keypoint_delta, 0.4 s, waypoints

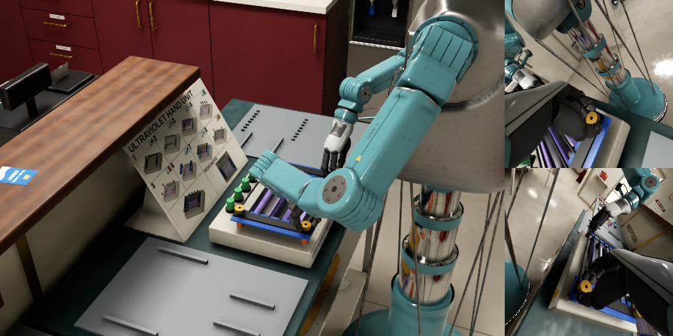R 210 953 1393, 0 100 0, -63 0 -78, 25, tips 14 27 124, 24 66 125, 7 67 126. L 111 953 1162, -1 100 -1, -79 -1 -61, 24, tips 16 -28 124, 24 -67 125, 6 -67 124. Base. Camera 1070, -1 56 83, 100 2 0

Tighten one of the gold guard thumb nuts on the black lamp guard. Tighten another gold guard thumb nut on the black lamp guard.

R498500502462500512540499486t500499500i500500500m500500499 L499499498538501491467499516t501499499i500501500m500501500 B500500500
